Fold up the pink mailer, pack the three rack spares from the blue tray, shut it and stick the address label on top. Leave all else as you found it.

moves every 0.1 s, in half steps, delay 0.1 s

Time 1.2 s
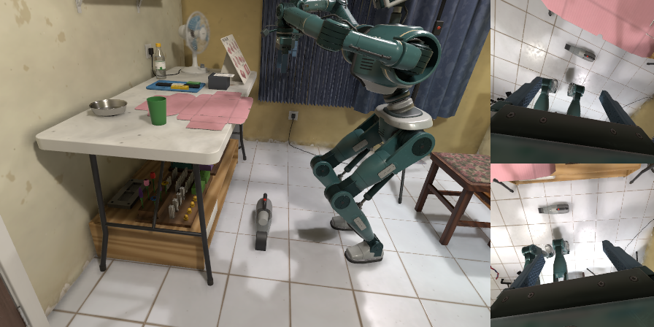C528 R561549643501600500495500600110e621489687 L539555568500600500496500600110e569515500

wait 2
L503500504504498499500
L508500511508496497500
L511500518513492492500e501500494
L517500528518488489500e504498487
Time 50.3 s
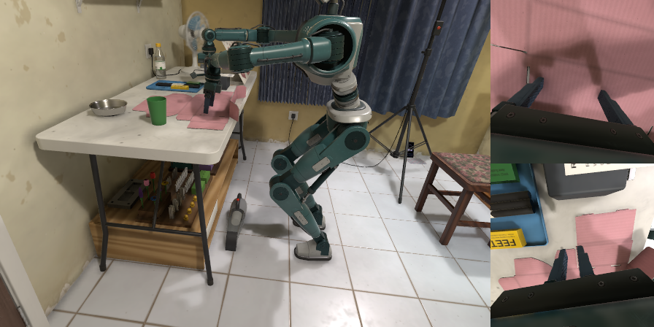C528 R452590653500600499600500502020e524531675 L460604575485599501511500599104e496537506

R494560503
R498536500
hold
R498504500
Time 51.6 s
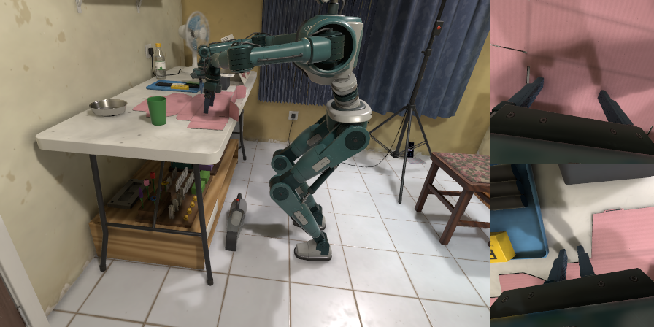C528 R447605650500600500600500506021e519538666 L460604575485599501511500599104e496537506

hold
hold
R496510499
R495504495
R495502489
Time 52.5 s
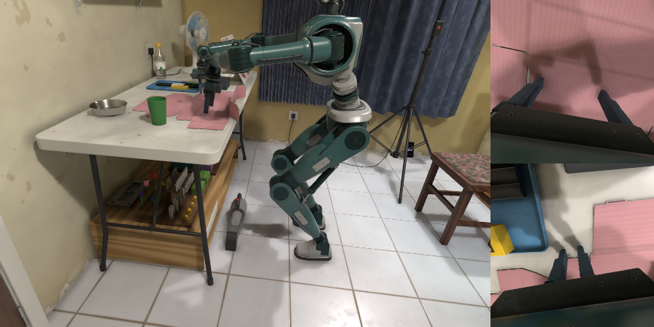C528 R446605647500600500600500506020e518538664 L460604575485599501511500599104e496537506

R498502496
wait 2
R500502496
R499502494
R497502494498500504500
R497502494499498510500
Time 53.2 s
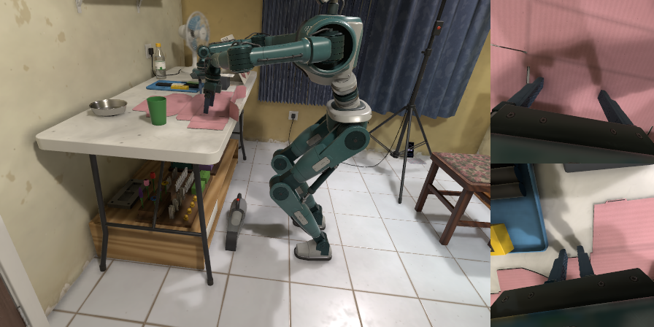C528 R446605647499600500600501506020e518538664 L460604575485599501511500599104e496537506

R497500494498498516500
R497500494496498521500
R497500494496498519500
R497498494498498516500e518494530
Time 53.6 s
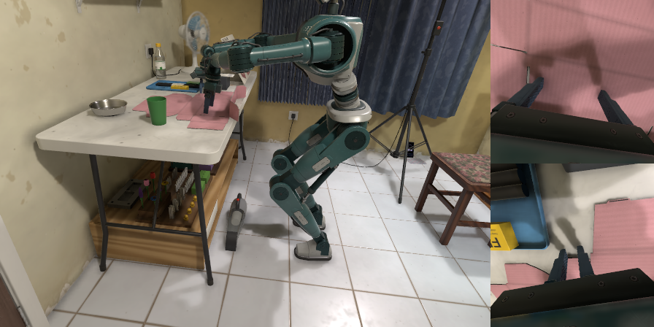C528 R446604647485599500599515507020e524538673 L460604575485599501511500599104e496537506

R497498494498500514500
R497498494497502512500
R499496492497514508500
R501496490496528502500
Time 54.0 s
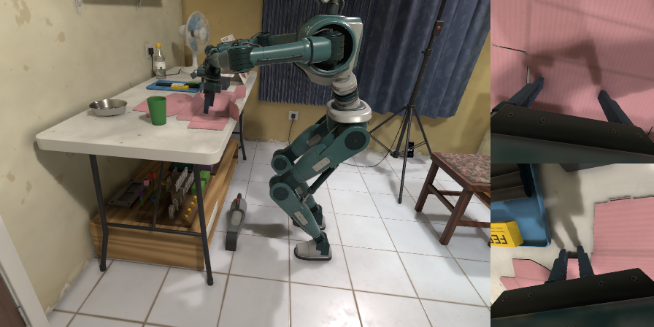C528 R446604647477597500597523504020e526537677 L460604575485599501511500599104e496537506

R501496494492532501500
R500496496486528502500
R500494496476514503500
R497490494466498504500
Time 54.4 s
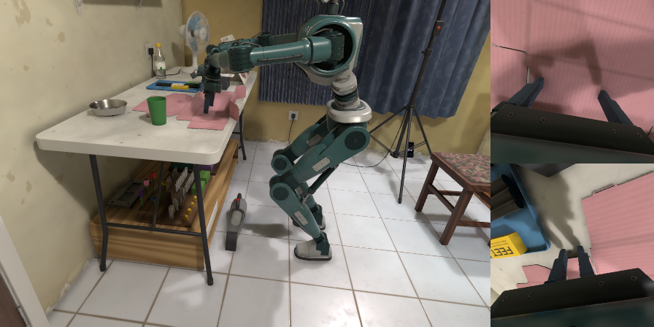C528 R447602646475597496595524482020e528538679 L460604575485599501511500599104e496537506

R497490492463488507500
R497490492461486507500
R497490490462486503500
R497490488462484499500
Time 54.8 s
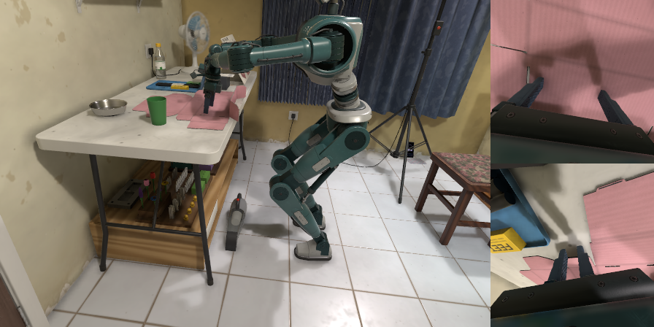C528 R446600645473591470596523484020e532541683 L460604575485599501511500599104e496537506

R496490484461488493500
R498490480464492488500
R496482470477488477500
R497476458490484469500
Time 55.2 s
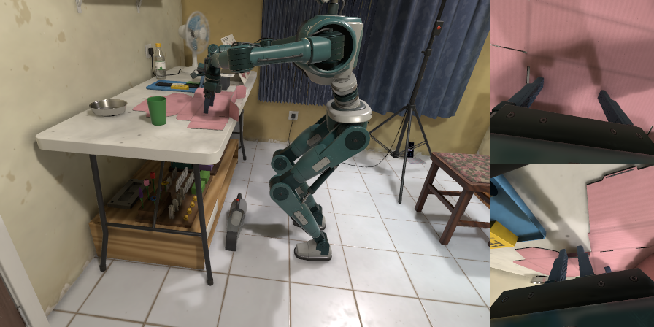C528 R446596641486581444599510489020e528545677 L460604575485599501511500599104e496537506

R495474444497490478500
R496480438e479480476
R494492432e488490485
R494504430
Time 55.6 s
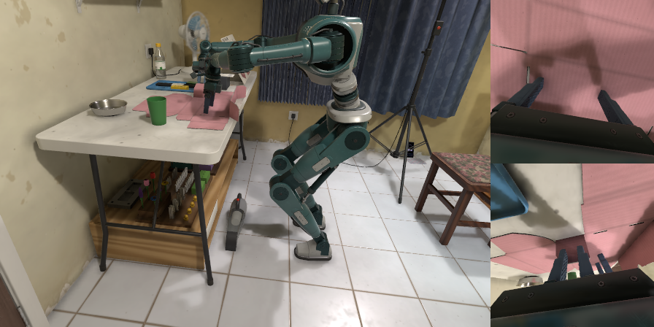C528 R445591628496582442600500493020e522541669 L460604575485599501511500599104e496537506

R494524432
R495540442
R495542458
R495536476
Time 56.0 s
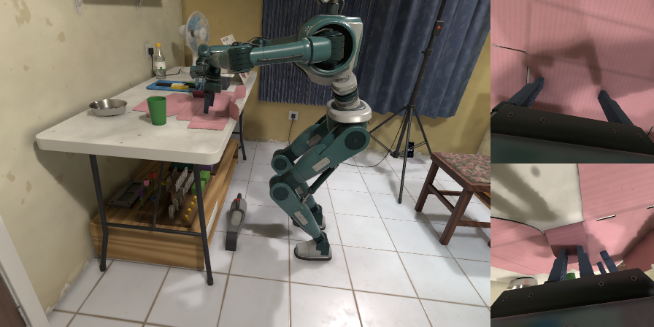C528 R444597616496582442600500493020e520545663 L460604575485599501511500599104e496537506

R497528488
R499522494
hold
hold
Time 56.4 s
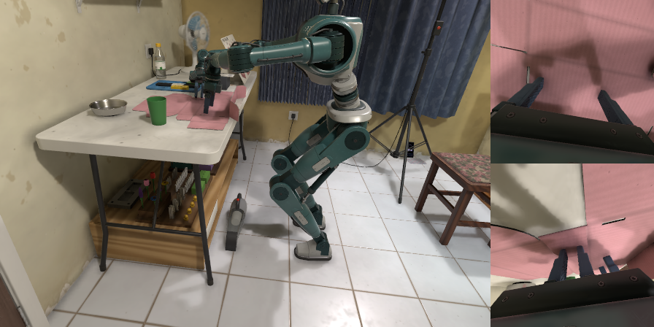C528 R444601614496582442600500493020e519546662 L460604575485599501511500599104e496537506

hold
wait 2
R498492504
R499482512
R499468522
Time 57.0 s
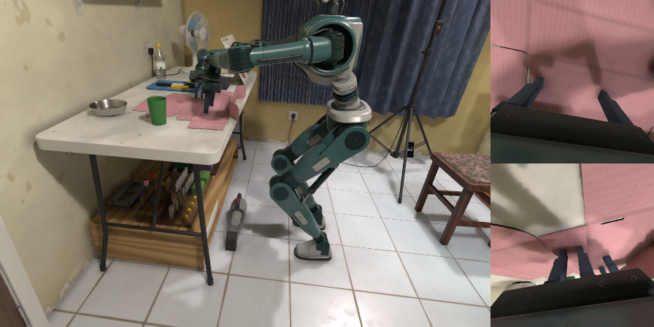C528 R444599615496582442600500493020e520546663 L460604575485599501511500599104e496537506

R500460530502498500500
R500456530504496502500
R498460531509490505500
R497464529517480510500
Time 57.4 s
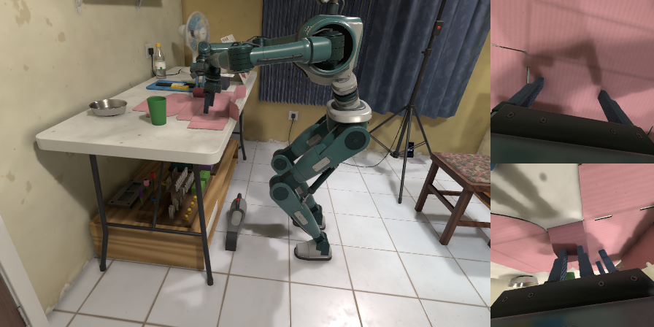C528 R445591621496583444600502495020e520542666 L460604575485599501511500599104e496537506

R495466525528468515514
R492468521536460518500
R490468519539456521500e486450488
R490472517537452522500
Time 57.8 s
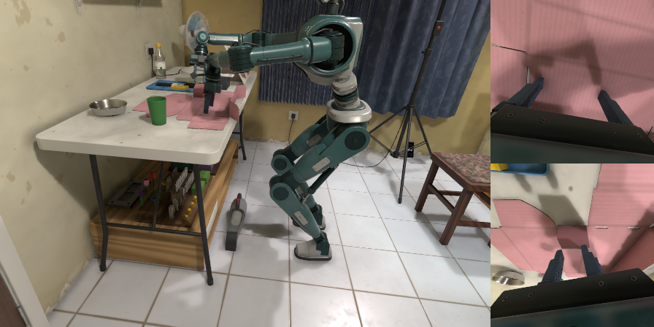C528 R444583627497594466596513526034e518532665 L460604575485599501511500599104e496537506

R490478515532452518500
R491488505528446515500
R492496499522442511500
R492502499519440508500
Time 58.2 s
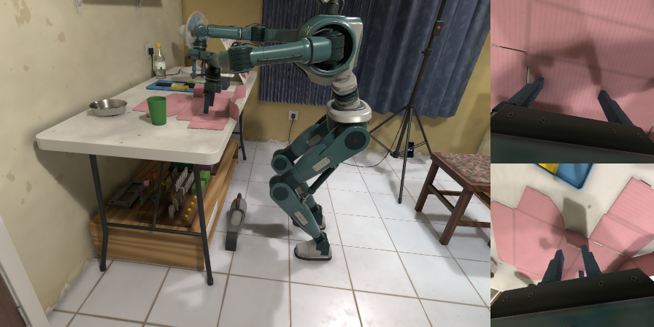C528 R442579629495598483580515559034e516528662 L460604575485599501511500599104e496537506

R490506499517440508500
R490506497515440508500
R490506497515442506500
R490506497517442506500
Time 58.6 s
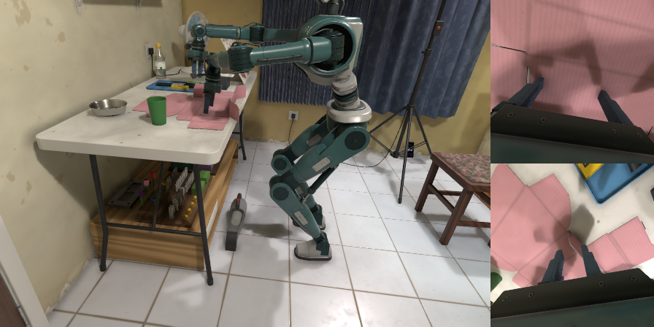C528 R440579628494600492545509589034e515527657 L460604575485599501511500599104e496537506

R491510495515444508500e497492488 Le502512500
R492524497511456507500
R494540499508472503500
R496556498504486502500
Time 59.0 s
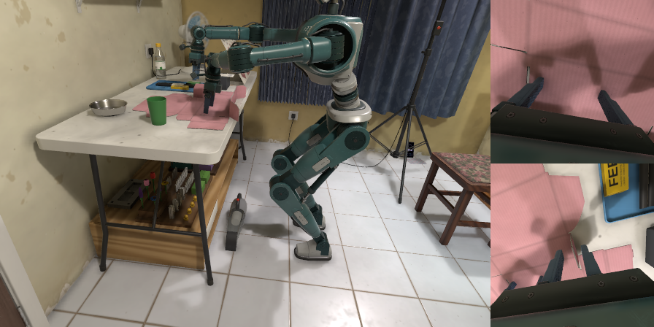C528 R439584628491600500509501600034e513527654 L460604575485599501511500599104e496537506

R498560500
R498552502500500500500
R498540500500500500497
R498522498500500500500
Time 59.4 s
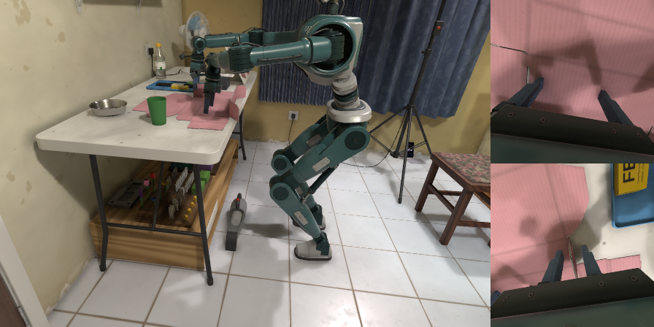C528 R439594627491600500506500600033e514533654 L460604575485599501511500599104e496537506

hold
R498502500500502500497
hold
R498502502500500500497
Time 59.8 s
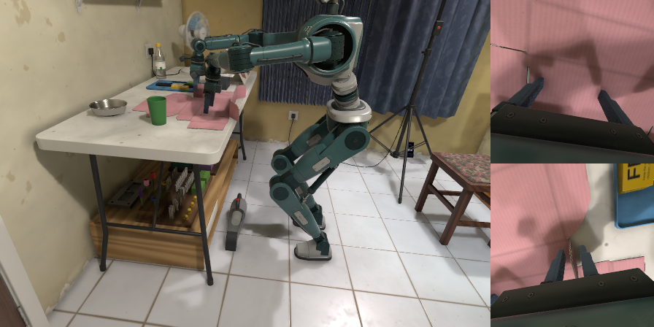C528 R439595627491600501507500600028e514533654 L460604575485599501511500599104e496537506

hold
R498502500500500498497
hold
R498502498500500500497
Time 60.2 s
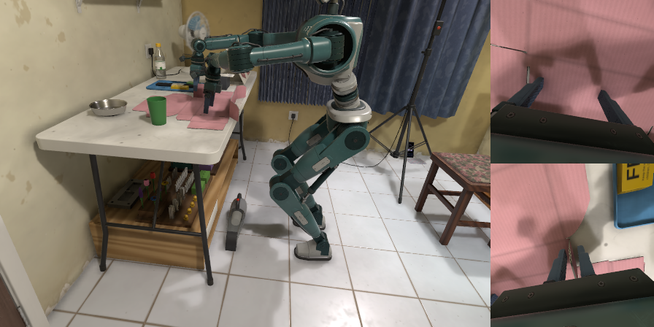C528 R439595628491600500507500600022e513533653 L460604575485599501511500599104e496537506

hold
R498504502500500500497
R498504502
R498502500500500500497
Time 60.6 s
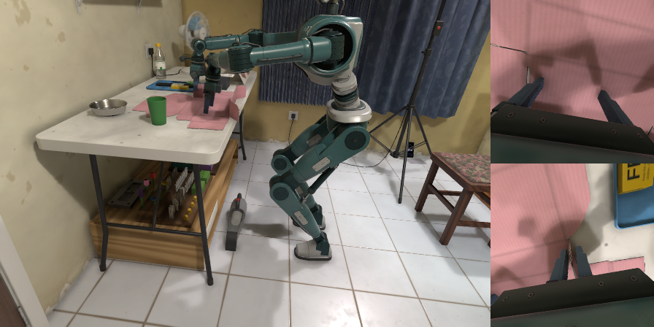C528 R439595628491600501507500600016e514533653 L460604575485599501511500599104e496537506

hold
R498502500500500500497
hold
R498502500500500498497
